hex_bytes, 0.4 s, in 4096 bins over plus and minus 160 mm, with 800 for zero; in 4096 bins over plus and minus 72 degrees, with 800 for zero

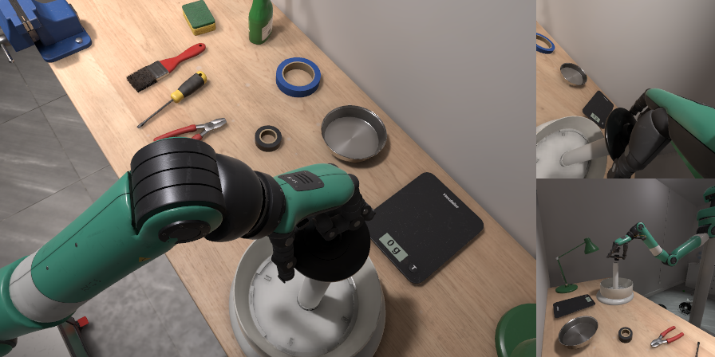R 93 528 203, 29 93 -21, 81 -12 57, 79, tips 22 -9 153, 21 127 154, 9 54 84. Camera 837, 3 87 49, 100 -3 0

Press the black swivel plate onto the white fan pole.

79D7F08488008008007928008328018097C680180080D7E8
